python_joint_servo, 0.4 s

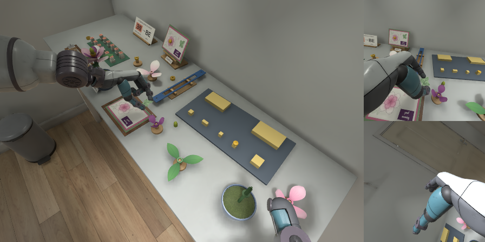R joints 66 24 -47 131 -18 -75 143, 705 39 1286, 70 71 7, 71 -71 2, 119, tips 21 -14 152, 30 130 154, 6 130 155. L joints -40 86 43 104 66 -25 72, 658 594 957, 33 -47 -82, -81 -59 1, 15, tips 21 -33 153, 23 -83 154, 9 -55 86. Torso joints 485. Camera 557 100 1473, 28 54 -79, 89 -45 1
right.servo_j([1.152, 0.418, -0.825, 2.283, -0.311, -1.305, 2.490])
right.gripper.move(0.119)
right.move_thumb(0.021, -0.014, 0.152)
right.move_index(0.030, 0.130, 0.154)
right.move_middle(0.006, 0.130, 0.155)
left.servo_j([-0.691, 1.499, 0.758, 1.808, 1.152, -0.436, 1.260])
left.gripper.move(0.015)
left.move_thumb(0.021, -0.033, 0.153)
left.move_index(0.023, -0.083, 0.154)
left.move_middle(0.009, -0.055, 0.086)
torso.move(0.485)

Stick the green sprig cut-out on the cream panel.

right.servo_j([1.150, 0.418, -0.826, 2.281, -0.314, -1.305, 2.492])
left.servo_j([-0.777, 1.481, 0.744, 1.694, 1.702, -0.306, 0.593])
left.gripper.move(0.001)
left.move_thumb(0.021, -0.037, 0.152)
left.move_index(0.023, -0.081, 0.154)
left.move_middle(0.008, -0.055, 0.086)
